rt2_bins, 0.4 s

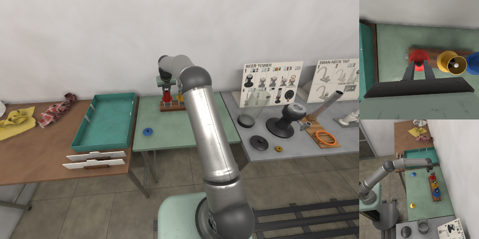R 743 160 159, 26 4 -96, 15 -99 0, 24. Base. Camera 9 143 724, 64 -6 -76, -9 -100 0

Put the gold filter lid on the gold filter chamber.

0 128 128 135 128 128 128 196 128 128 128
